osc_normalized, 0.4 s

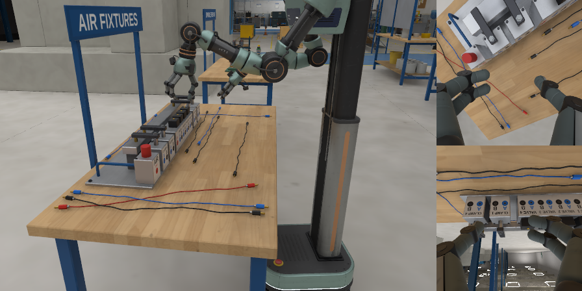R 410 -278 181, 65 -12 -75, 16 99 -2, 64, tips 0 -47 145, 12 34 135, -12 34 135. L 576 195 288, 20 -3 -98, -72 -69 -12, 65, tips 0 47 145, 12 -35 136, -12 -35 136. Base. Camera 470 1451 584, -2 -93 -37, -100 3 -1

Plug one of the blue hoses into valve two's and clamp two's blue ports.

[-0.102, 0.040, -0.080, -0.009, -0.157, -0.025, 0.41, 0.000, 0.082, -0.082, 0.000, -0.043, 0.004, 0.000, -0.043, 0.004, -0.092, -0.003, -0.114, 0.122, -0.177, -0.571, 0.42, 0.000, -0.081, -0.089, 0.000, 0.050, -0.001, 0.000, 0.050, -0.001, 0.000, 0.000, 0.000]
